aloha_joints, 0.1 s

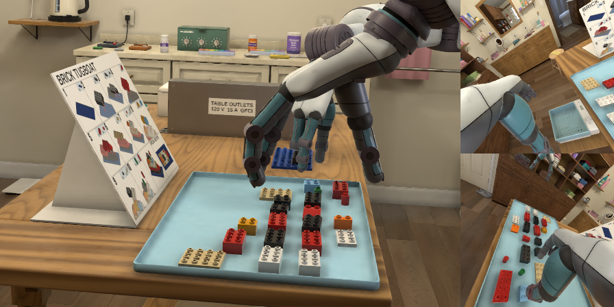R joints 135 50 -99 112 107 -50 -20, 678 -68 84, 0 1 -100, 23 97 1, 46, tips 21 13 153, 21 103 155, 9 55 93. L joints 104 98 -49 123 76 -78 46, 582 543 216, 0 0 -100, -94 -33 0, 119, tips 22 14 152, 30 -130 154, 6 -130 154. Torso joints 282. Base. Camera 458 1436 438, 24 -94 -23, -97 -26 4
[1.811, 1.711, -0.863, 2.141, 1.333, -1.359, 0.805, 1.00, 0.022, 0.014, 0.152, 0.030, -0.130, 0.154, 0.006, -0.130, 0.154, 2.356, 0.880, -1.732, 1.961, 1.860, -0.866, -0.354, 0.38, 0.021, 0.013, 0.153, 0.021, 0.103, 0.155, 0.009, 0.055, 0.093, 0.282, 0.000, 0.000, 0.000]

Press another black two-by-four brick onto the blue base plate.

[1.810, 1.712, -0.865, 2.141, 1.333, -1.356, 0.806, 1.00, 0.022, 0.014, 0.152, 0.030, -0.130, 0.154, 0.006, -0.130, 0.154, 2.307, 0.778, -1.696, 1.908, 1.957, -0.914, -0.546, 0.38, 0.021, 0.013, 0.153, 0.021, 0.103, 0.154, 0.009, 0.055, 0.093, 0.282, 0.000, 0.000, 0.000]
